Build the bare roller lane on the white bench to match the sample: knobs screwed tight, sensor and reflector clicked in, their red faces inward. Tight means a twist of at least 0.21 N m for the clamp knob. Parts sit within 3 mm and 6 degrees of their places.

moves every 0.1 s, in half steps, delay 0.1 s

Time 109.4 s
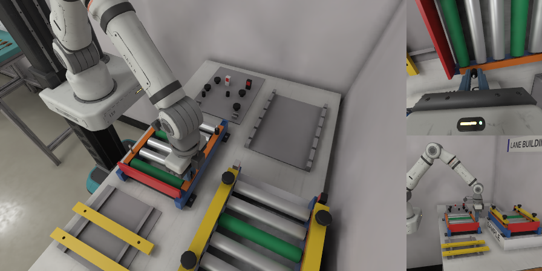C551 R483640327500600500554500584015e432523379

hold
hold
R500502500500500500511
hold
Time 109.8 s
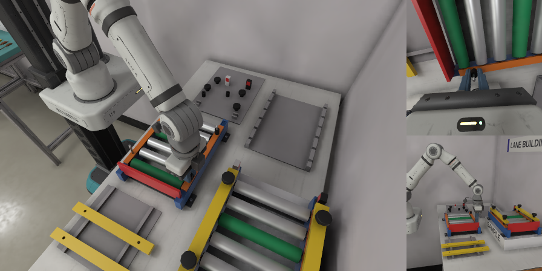C551 R483641327500600500554500584015e433523378

hold
hold
R499498502
R500484500
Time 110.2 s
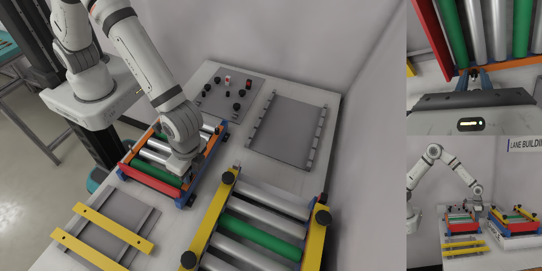C551 R483641327500600500554500584026e433523378

R500468500
R500450500
R500438503500500500504
R507436520
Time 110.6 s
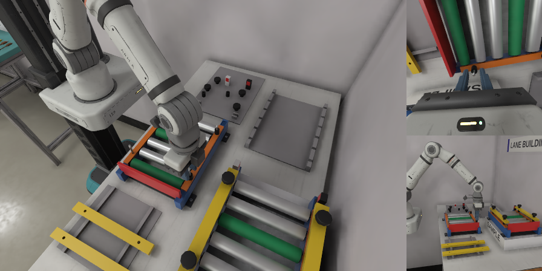C551 R483633328500600500554500584028e430520381

R516442545
R525464577
R530484596
R533502605
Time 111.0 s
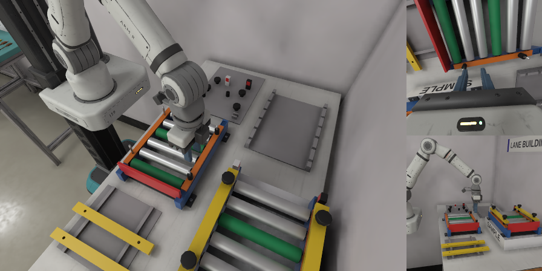C551 R488625341500600500554500584030e428515390

R536508605
R535512607
R536512605
R535512607
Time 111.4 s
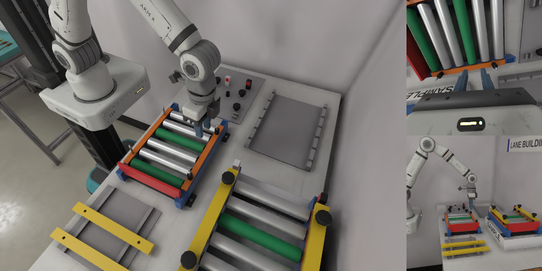C551 R494626359500600499554501584030e429513397

R535512607
R535512607502502501500
R535512607
R536514605
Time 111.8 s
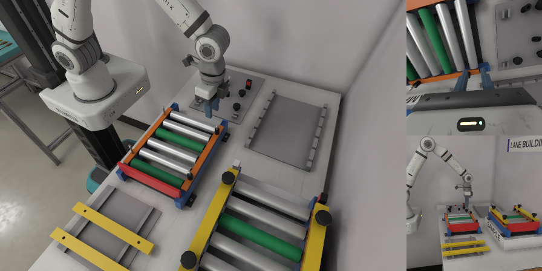C551 R501629381499600500554501584030e432512406

R536514605501500498500
R536512605
R535512607
R535512607
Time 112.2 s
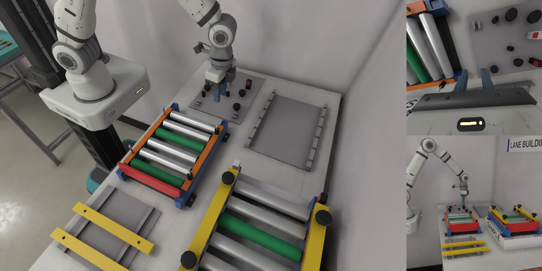C551 R508632402500600500554500584030e437513414

R534516604
R532526600
R529538590
R522544564500502500500
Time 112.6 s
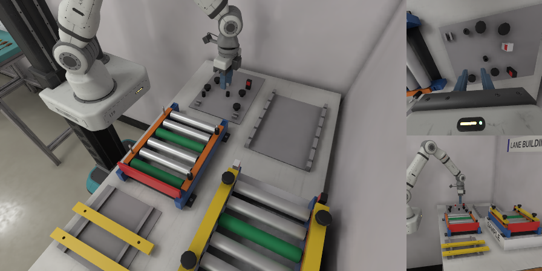C551 R515637425500600500554500584030e445518425

R513542535
R505526514
R502510504
hold
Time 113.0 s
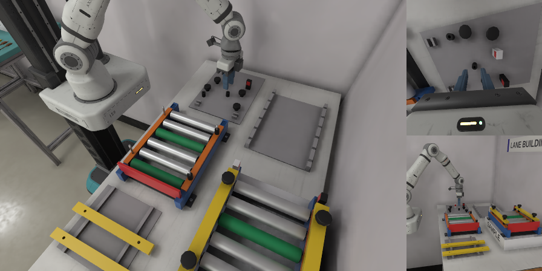C551 R517643430500600500555501583030e449521427

hold
R500526500
R500550500
R497556500
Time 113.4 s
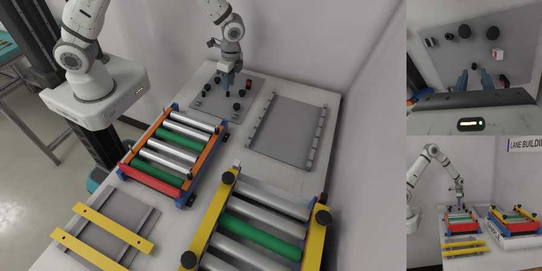C551 R517646429500600500555500583030e450522427

R500538500
R498522499
R500516500
hold
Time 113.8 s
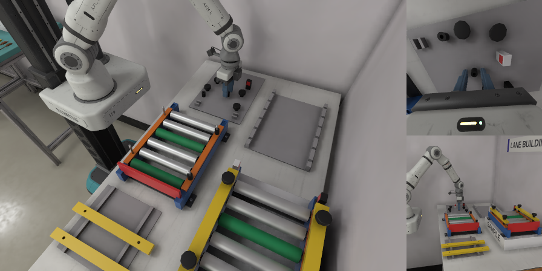C551 R517654429500600500555500583030e455526427

hold
hold
R500498500500500500470
R500500500
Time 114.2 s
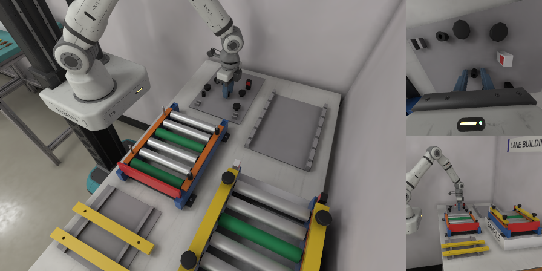C551 R517654429500600500555500583030e455526427

hold
hold
hold
hold
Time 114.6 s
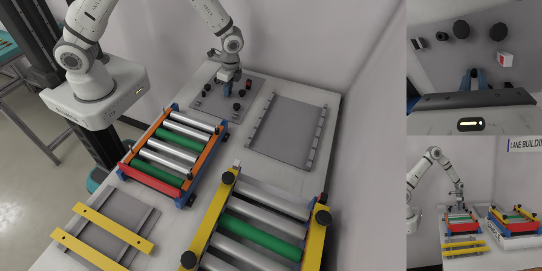C551 R517654429500600500555500583014e455526427

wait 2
R500474500
R495448496
R476430485
R452432471
R428442456500498500500
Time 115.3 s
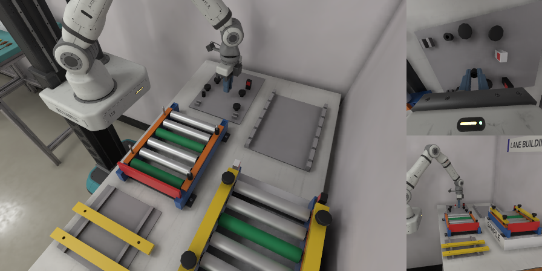C551 R514644428500600500555500583014e446519426

R412454443
R403466436
R401472435
R400474437
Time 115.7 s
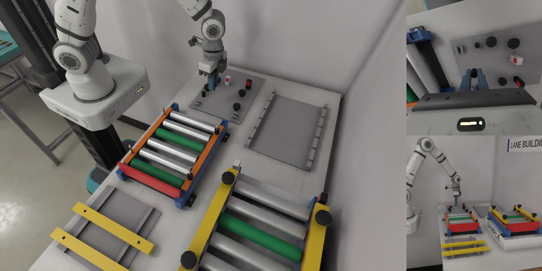C551 R497635416501600500554500584014e430509421

R400472437
R398472435
R400474434
R401480435499498502500
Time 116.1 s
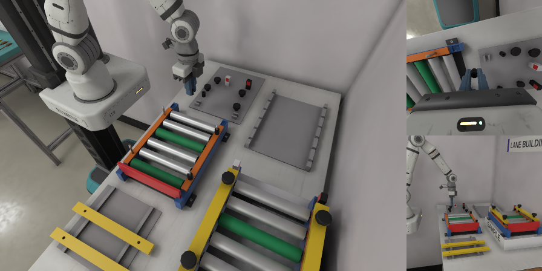C551 R477630404501600500554500584014e413503418

R406486439
R425502453
R448514466
R476516482
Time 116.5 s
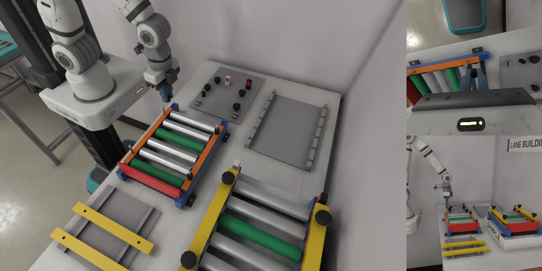C551 R460628393501600500554500584014e403501417

hold
R500500500500500500500
hold
hold
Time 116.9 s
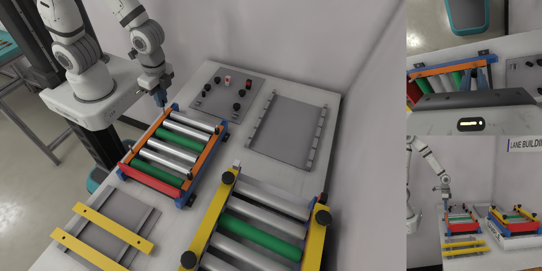C551 R458630391500600500554500584014e403501417

hold
R498502499
R498506499
R498510499
R500512500
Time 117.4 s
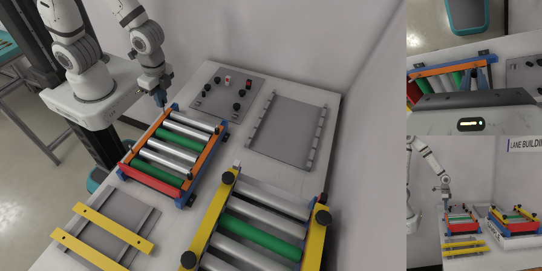C551 R458630391500600500554500584014e403501417

R499518502
R499522502
R500518500
hold
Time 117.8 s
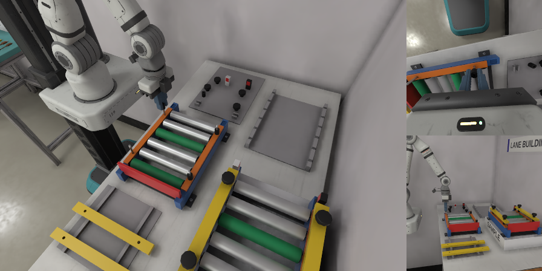C551 R458634391500600500554500584014e407502415

hold
hold
R500508500
R500520500
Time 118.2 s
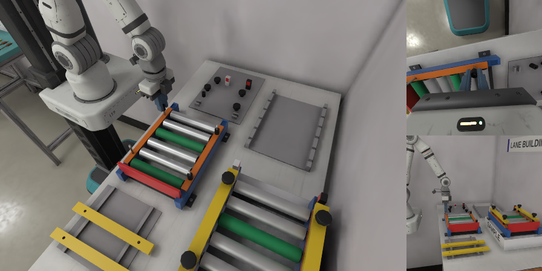C551 R458635391500600500554500584014e407502415

R500528500
R500526500
R500520500
R500514500
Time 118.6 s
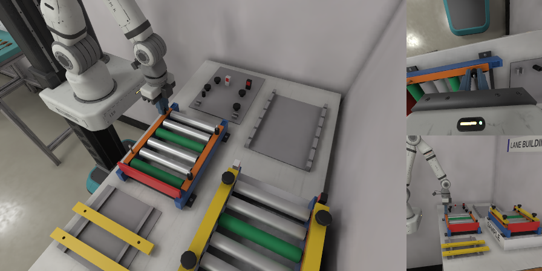C551 R458640391500600500554500584014e413503412

hold
hold
hold
hold
R500502500500500500512
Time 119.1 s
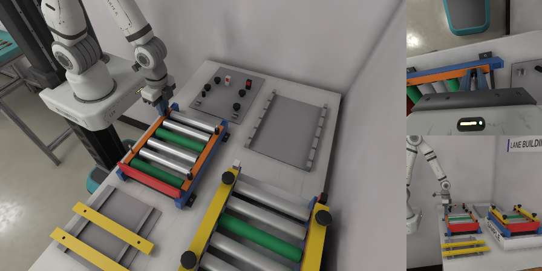C551 R458641391500600500554500584014e413504412

hold
hold
hold
R499490502
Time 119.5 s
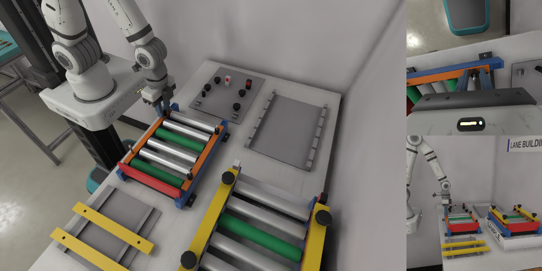C551 R458641391500600500554500584026e414504412

R500476500
R500458500
R500444500
R508442509500504500504
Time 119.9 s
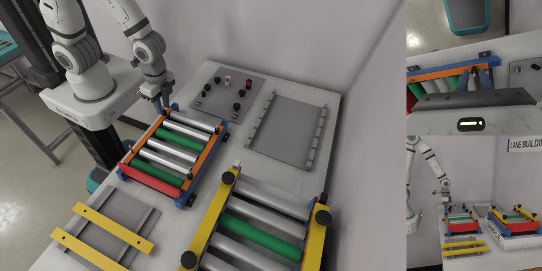C551 R458636391500600500554500584026e409502414

R522452524500514500500
R541472546502524501500
R559494565502530501500
R571514579500534500500
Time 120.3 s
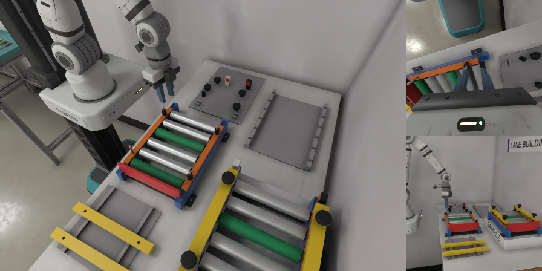C551 R465628399500600500565500576030e405501419

R574524584500536500500
R573530583500538500500
R574530581501538498500
R572534580501538498500
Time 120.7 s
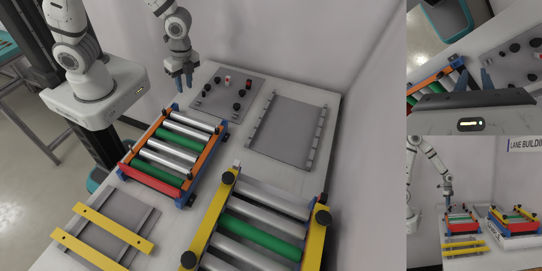C551 R480633416500600499582501557030e419505422

R569538578501536498500
R556542565501532498500
R541542546501524498500
R522534524501514498500
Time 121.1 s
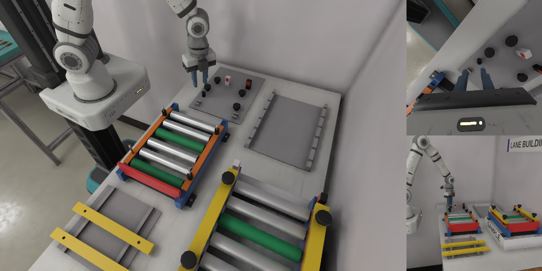C551 R491641429500600499592500538030e432510426

R510518510
hold
hold
hold
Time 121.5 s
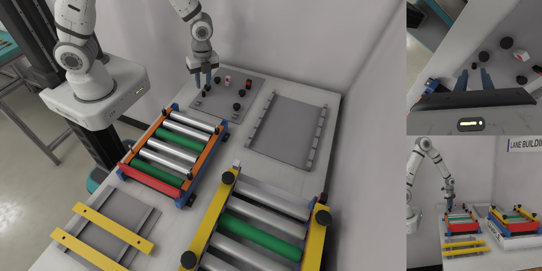C551 R493643430500600500593500536030e435511427

R498526499500502500500
R498550499
R500556500
R502540501
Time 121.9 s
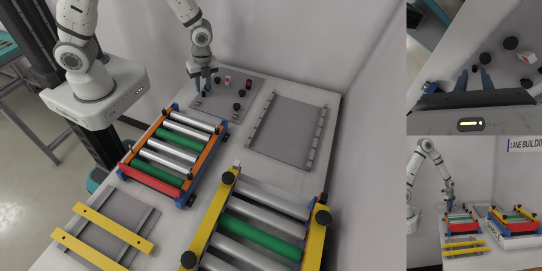C551 R493650430500600500594500535030e440515427

R500524500
R498514499
R500506500
R500502500
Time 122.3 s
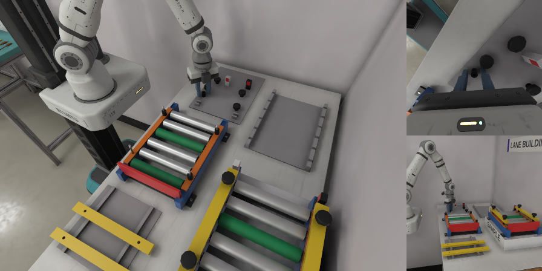C551 R492654430500600500594500535030e443517427

hold
R500500500500500500470
hold
hold
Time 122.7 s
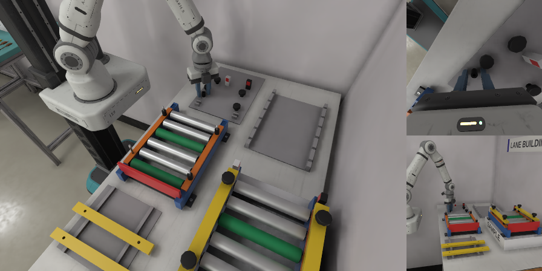C551 R493654430500600500594500535027e443517427

hold
hold
hold
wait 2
R500474500
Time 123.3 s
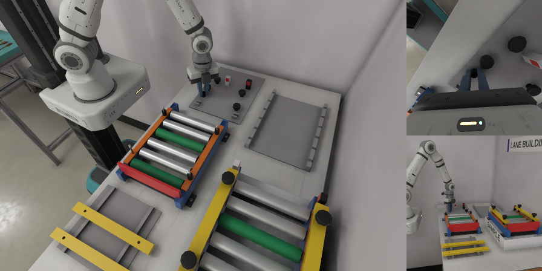C551 R492654430500600500594500535015e443517428

R498446499
R493414490500498500500
R484402478500494500500
R469408454502492501500
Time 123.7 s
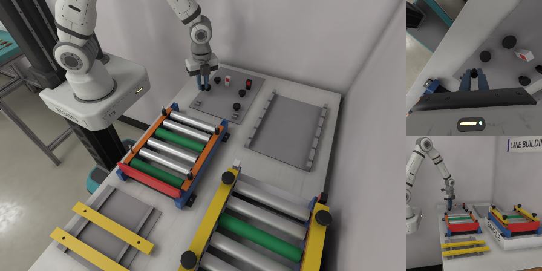C551 R491640428501600500593499537015e431510426

R452428434502494501500
R441454415499494502500
R436474406499494502500
R433486404499492502500
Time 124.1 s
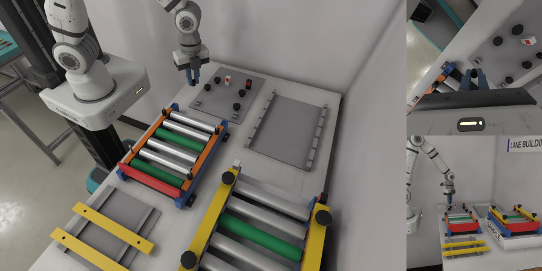C551 R482629415500600501591499540015e419505422

R434490402499492502500
R434490402497492500500
R434492402497494500500
R431492402499494502500
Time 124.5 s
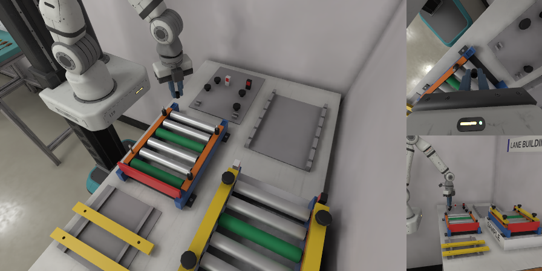C551 R467626393500600501589499545015e406502417

R432492401499492502500
R432492401499492502500
R432490401499492502500
R434490402499492502500
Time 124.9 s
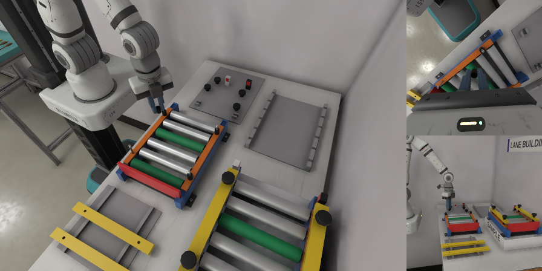C551 R456625376500600501587499549015e402501415

R434494402497492500500
R435504403497494500500
R439516408499494502500
R454530432499494502500
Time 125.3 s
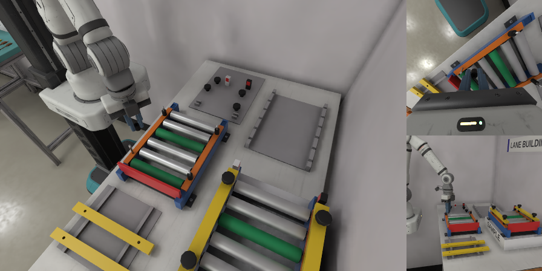C551 R443624357501600500585499553015e399501410

R473540459
R489530484
hold
hold
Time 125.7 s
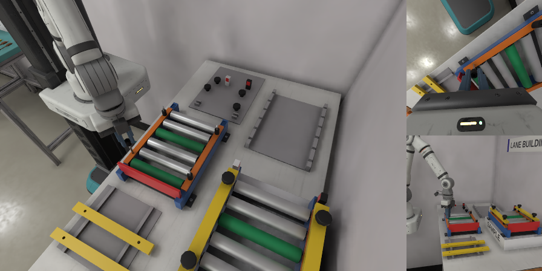C551 R438630350500600500583500555015e402503402

hold
R500502500
R500506500
R500510500
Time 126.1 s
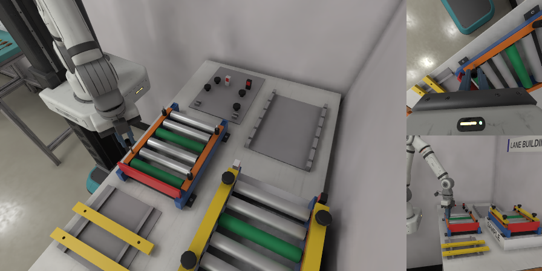C551 R437631350500600500583500555015e402503402

R500514500
R500518500
R500522500
R500516500
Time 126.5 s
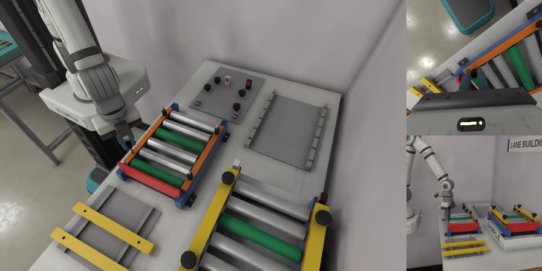C551 R438633350500600500583500555015e403504400

hold
hold
hold
hold
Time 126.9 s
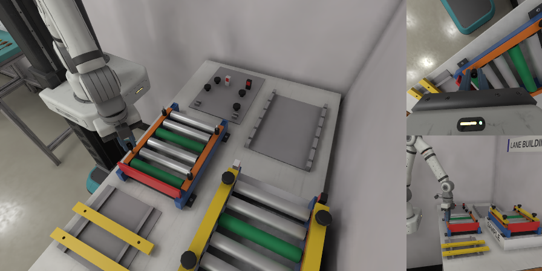C551 R438635350500600500583500555015e404504399

R500510500
R500520500
R500528500
R500526500
R500520500
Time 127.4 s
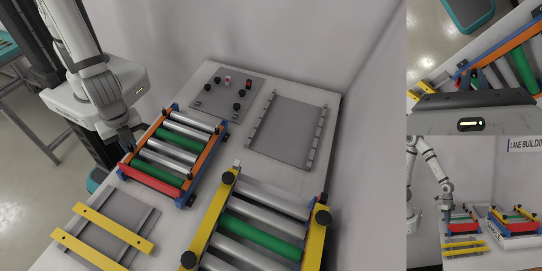C551 R438639350500600500583500555015e407506395

R500514500
R500508500
hold
hold
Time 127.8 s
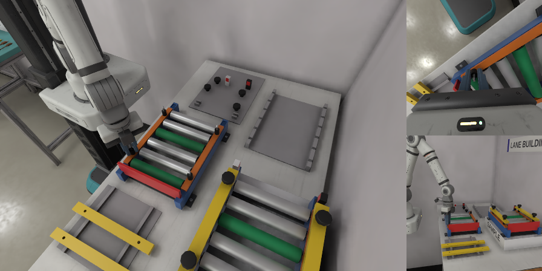C551 R438641350500600500583500555015e407506394

R500504500500500500511
hold
hold
hold
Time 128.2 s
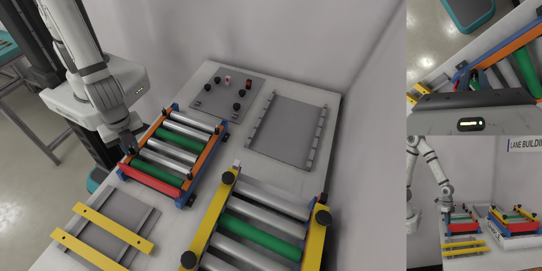C551 R438642350500600500583500555024e407506394

hold
hold
R500490500
R500474500
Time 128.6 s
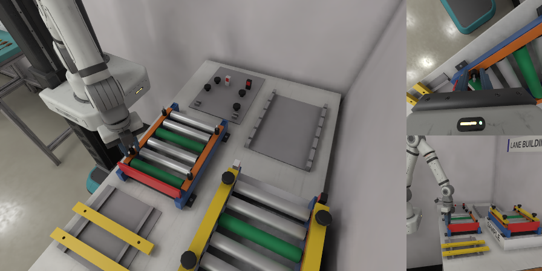C551 R438641350500600500583500555026e407506394

R500456500
R500444500
R498444486500496500510
R495452464502488501500
